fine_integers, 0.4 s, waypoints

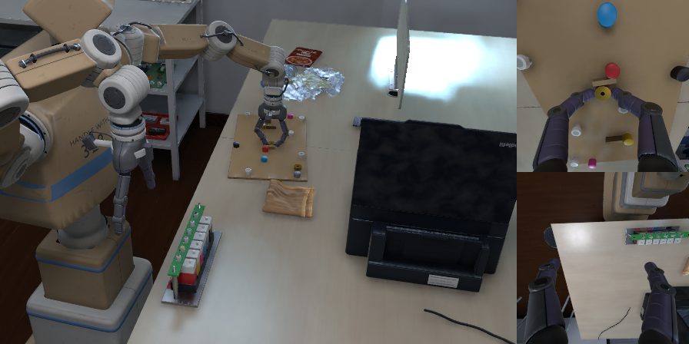R 281 -246 385, 0 0 -100, 0 100 0, 126, tips 0 -74 146, 0 74 147. L 343 650 24, 0 0 -100, -100 -8 0, 23, tips 0 20 146, 0 -19 147. Base. Camera 728 -1136 1094, -19 82 -55, 97 25 2
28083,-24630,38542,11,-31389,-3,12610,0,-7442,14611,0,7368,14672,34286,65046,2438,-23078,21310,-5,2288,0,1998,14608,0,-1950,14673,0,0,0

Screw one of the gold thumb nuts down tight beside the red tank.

28073,-24625,38548,11,-31393,-23,12610,0,-7436,14613,0,7360,14675,34258,64903,2740,-22771,21636,-11,656,0,1551,14448,0,-1228,14411,0,-3,0
